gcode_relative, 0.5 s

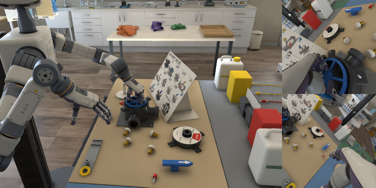R 301 -454 1101, 0 0 -100, 100 0 0, 96, tips 15 -12 123, 21 106 124, 4 106 125, -13 107 122, -28 104 102. L 523 -60 913, -3 4 -100, -83 56 5, 18, tips 17 -24 107, 18 -68 108, 6 -46 63, -10 -43 56, -22 -42 51. Base. Camera 358 -1137 1552, 16 87 -47, 98 -19 -2

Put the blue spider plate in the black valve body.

T2 G91 G1 X0.2 Y-0.2 Z-24.3 A0.1 B-0.2 C0.5 S3.1
